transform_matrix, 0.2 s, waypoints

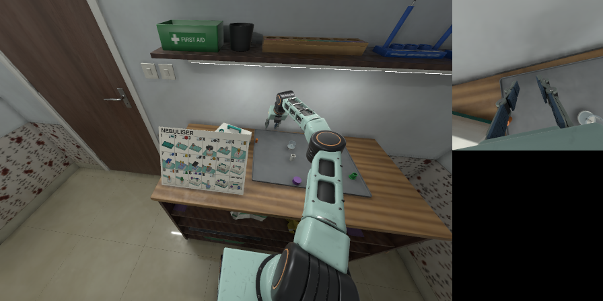R 840 -43 90, 44 1 -90, 1 -100 0, 46. Base. Camera 0 146 689, 69 9 -72, 13 -99 0
matrix: 0.896 0.012 0.444 0.840 0.009 -1.000 0.009 -0.043 0.445 -0.004 -0.896 0.090; gripper: 0.046
base: 0.000 0.000 0.000

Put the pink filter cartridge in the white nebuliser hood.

matrix: 0.896 0.012 0.445 0.840 0.009 -1.000 0.009 -0.043 0.445 -0.004 -0.896 0.090
base: -0.001 -0.033 0.000
